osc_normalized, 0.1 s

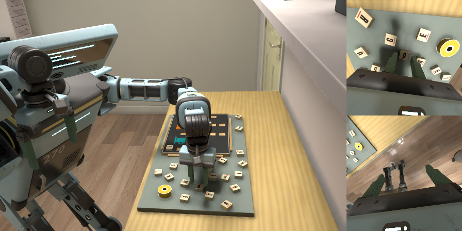R 367 -227 1136, 0 0 -100, 0 -100 0, 110. L 570 124 854, 1 -2 -100, -98 -19 0, 36. Base. Camera 929 -628 1505, -45 78 -44, 88 47 -7

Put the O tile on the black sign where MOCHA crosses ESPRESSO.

[0.000, 0.000, 0.000, 0.000, 0.000, 0.000, -1.00, 0.002, 0.002, -0.027, 0.000, 0.000, 0.000, 0.35, 0.000, 0.000, 0.000]
